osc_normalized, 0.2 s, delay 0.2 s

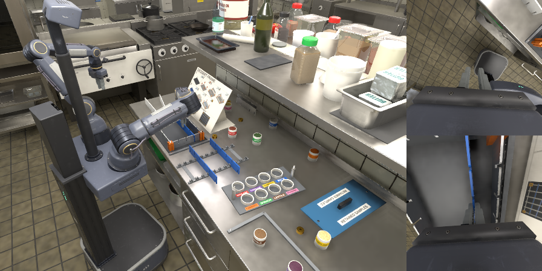R 534 -46 50, 0 0 -100, 97 -25 0, 3. L 260 400 250, 0 0 -100, 30 -96 1, 18. Base. Camera -381 -1156 1009, 57 58 -59, 71 -70 0

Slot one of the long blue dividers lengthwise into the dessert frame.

[0.000, 0.000, 0.000, 0.000, 0.000, 0.000, 0.63, 0.000, 0.000, 0.000, 0.000, 0.000, 0.000, 0.67, 0.000, 0.000, 0.000]
